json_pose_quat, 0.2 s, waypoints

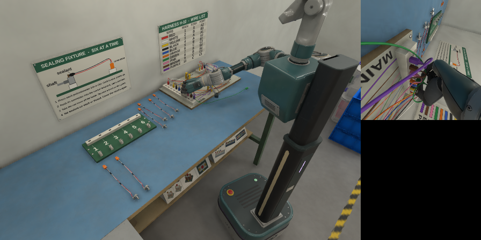R 556 248 870, 87 20 -46, -26 96 -7, 0, tips 18 36 107, 19 55 108, 7 45 62, -10 43 56, -22 41 51. Base. Camera -473 777 1608, 68 -33 -65, -45 -90 -1
{"arm": {"position": [0.556, 0.248, 0.870], "rotation": [0.519, -0.131, 0.844, 0.041], "gripper": 0.000, "thumb": [0.018, 0.036, 0.107], "index": [0.019, 0.055, 0.108], "middle": [0.007, 0.045, 0.062], "ring": [-0.010, 0.043, 0.056], "little": [-0.022, 0.041, 0.051]}, "base": [0.000, 0.000, 0.000]}

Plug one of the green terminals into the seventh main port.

{"arm": {"thumb": [0.020, 0.059, 0.090], "index": [0.024, 0.033, 0.091], "little": [-0.021, 0.041, 0.052]}}
